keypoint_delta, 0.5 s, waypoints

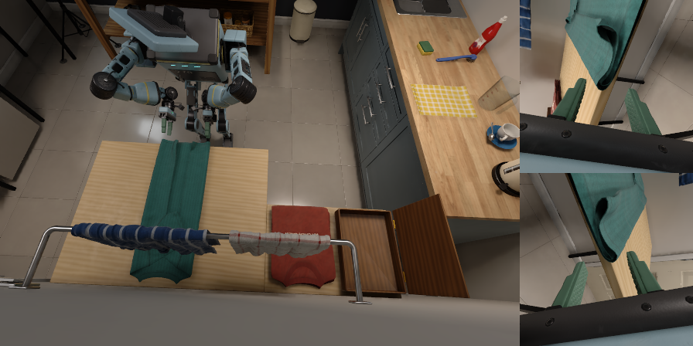R -468 1107 745, -4 37 -93, -11 -93 -36, 54. L -246 1109 731, -3 37 -93, -7 92 37, 54. Base. Camera 1131, 3 91 42, 100 -4 0

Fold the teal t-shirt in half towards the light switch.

R500509500494496497508494500 L501510500504494495491492500
